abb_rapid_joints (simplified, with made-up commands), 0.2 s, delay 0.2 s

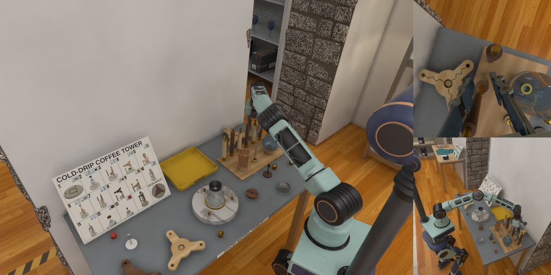R joints 25 68 -47 52 40 62 17, 531 -522 882, 5 -24 -97, -97 -24 0, 36. Torso joints 331. Base. Camera 62 721 1846, 42 -66 -62, -85 -53 -1
MoveAbsJ [24.7,67.5,-47.0,51.9,40.0,61.5,16.7], v10, fine, tool0;
g_MoveTo 35.7;
Set_torso [330.7];
Set_base [0.0,0.0,0.0];

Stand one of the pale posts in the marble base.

MoveAbsJ [24.7,67.7,-46.8,52.1,40.1,61.0,16.6], v10, fine, tool0;
g_MoveTo 10.7;
Set_base [-0.2,0.1,0.0];
